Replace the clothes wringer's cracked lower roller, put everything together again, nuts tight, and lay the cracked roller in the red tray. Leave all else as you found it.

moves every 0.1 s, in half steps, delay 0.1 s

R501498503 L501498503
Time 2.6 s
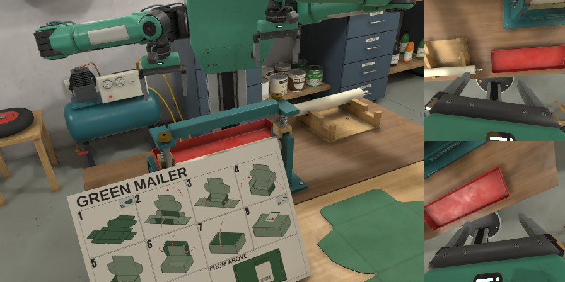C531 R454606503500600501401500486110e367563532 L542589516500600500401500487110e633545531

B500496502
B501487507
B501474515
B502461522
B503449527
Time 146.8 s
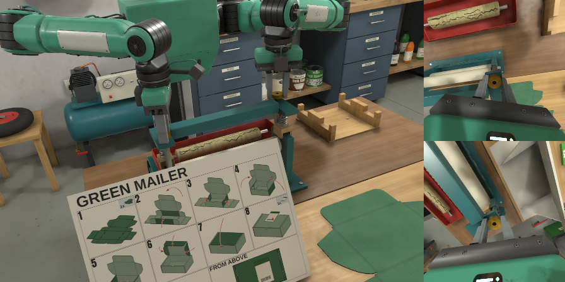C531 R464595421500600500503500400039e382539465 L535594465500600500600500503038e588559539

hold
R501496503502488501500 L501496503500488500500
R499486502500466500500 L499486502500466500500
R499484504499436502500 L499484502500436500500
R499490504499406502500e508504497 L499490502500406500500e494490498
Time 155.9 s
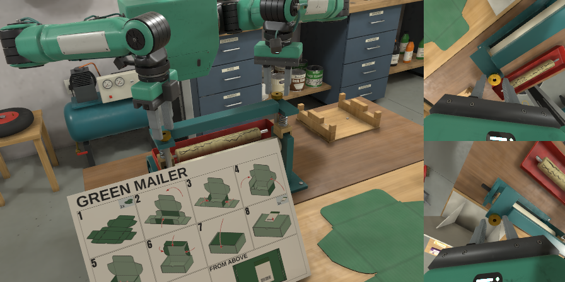C531 R464593420499600501519500598038e382548463 L535592465501600500402501519038e588552541

R499498504500380500500 L499498502500380500500e496490499
R499498502500382500500 L499498502500382500500
R499498502500382500500e507504498 L499498504500382500500
R501498503500382500500 L499498504500382500500
R501498503500382500500 L501498503498382499500e496488499
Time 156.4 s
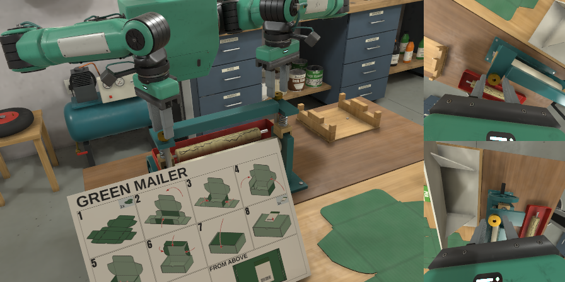C531 R464593421499600500422499562038e382549462 L535592465501600500438501422038e587549541

R501498503500382500500 L499498502498382499500
R499498502500380500500 L499498502499382502500e497488501
R499500504500384500500 L499500502499384502500
R499512502500406500500 L499510502498406499500
R499522502500434500500 L499522504500432500500
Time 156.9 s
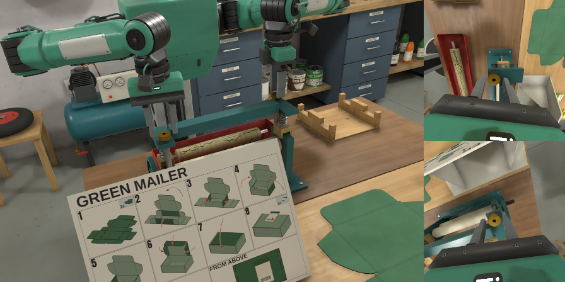C531 R464594421499600501406500466038e382552462 L535593465501600499533499406038e587546542

R499518502500464500500 L499518502500464500500
L499506502500488500500
L499498504
hold
hold
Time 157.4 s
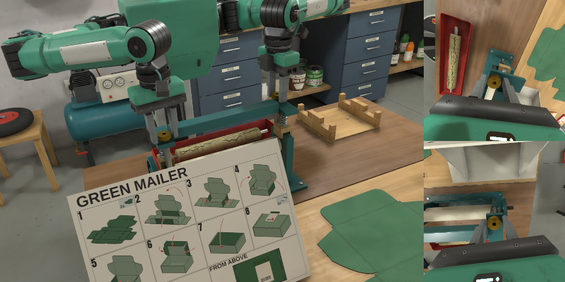C531 R464596421499600501412500452038e382554462 L535595465501600500548500412038e587547542

hold
R499498502500500500462 L500498500500500500462
L499498502
hold
hold
R499498502500524500500 L499498502498524499500
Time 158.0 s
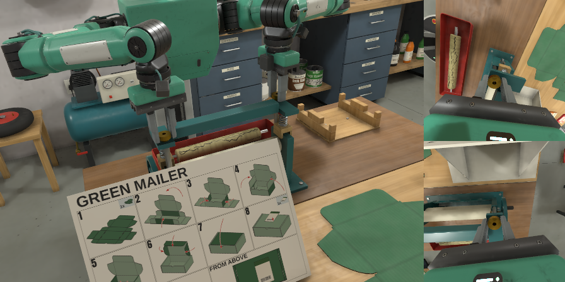C531 R464596421499600501412500452029e382554462 L535595465501600500548500412029e587547542

R499498502500566500500 L499498502498566499500e499504497
R499498504500598500500 L499498502500596500500
R499498504500608500500e504488501 L499498502500608500500
R499498504500608500500 L499498502500610500500
R499498502500608500500 L500498500500610500500e497510492
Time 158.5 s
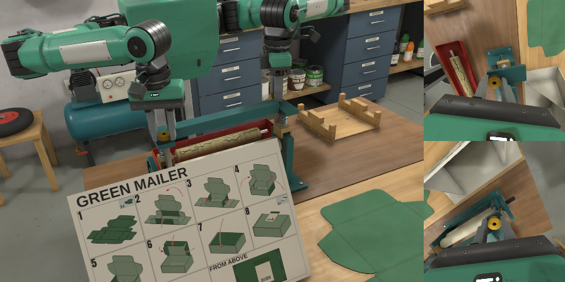C531 R464596421499600501402499520029e381552462 L535595465501600500479500402029e588550541

R499498502500610500500 L499498502500610500500
R499498502500610500500 L499498502500608500500
R499498502500608500500 L499498502500608500500e498510495
R499498502500608500500 L499498502500610500500
R499498502500610500500 L499498502500610500500
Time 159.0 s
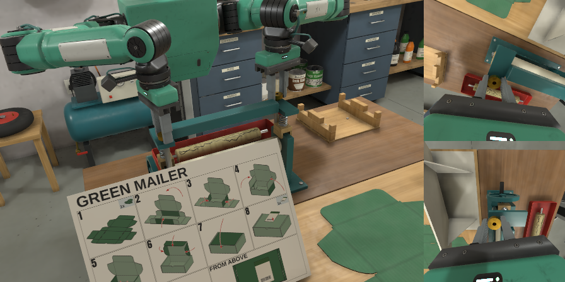C531 R464596421500600501463499593029e381550462 L535595465501600499407501464028e588552541

R499498502500610500500 L499498502500610500500e498508495
R499498502500610500500 L499498502500610500500
R499498502500610500500 L499498502500610500500
R500498500500610500500 L499498502500608500500e496506494
R500498500500608500500 L501498503500608500500
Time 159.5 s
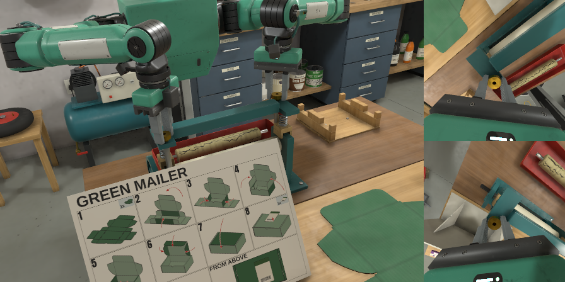C531 R464596421499600501559500581029e381549463 L535595465501600499419501559028e588554541

R500498500500608500500e508490501 L501498503500610500500
R500498500500610500500 L501498503501610498500
R500498500500610500500 L501498503501608498500e496506494
R500498500500610500500 L502498501501608498500
R500498500498610499500 L502498501500610500500
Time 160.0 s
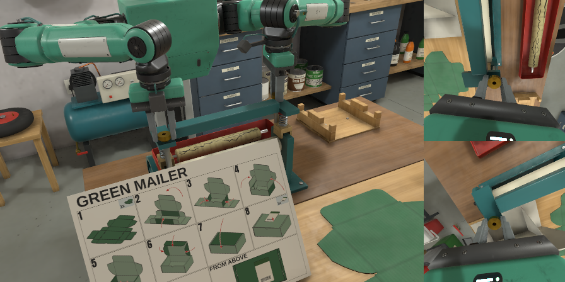C531 R464597421499600501600501495029e382546463 L535595465500600499505501600028e588556540

R498498499500610500500 L502498501500610500500e496504494
R498498499500608500500 L500498500500610500500
R498498499500608500500 L500498500500608500500
R497498501499610502500e507486503 L500498500500610500500e498506495
R497500501499610502500 L502498501500610500500
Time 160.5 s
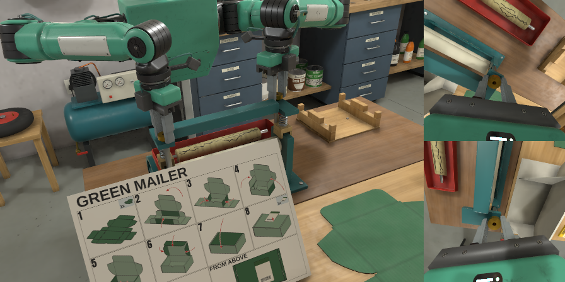C531 R464597421500600501550501413029e382544464 L535596465500600500587500550028e588558540

R497498501500586500500 L502498501500586500500
R497498501500544500500 L500498500500542500500
hold
hold
R497498501500500500510 L500498500498500499510
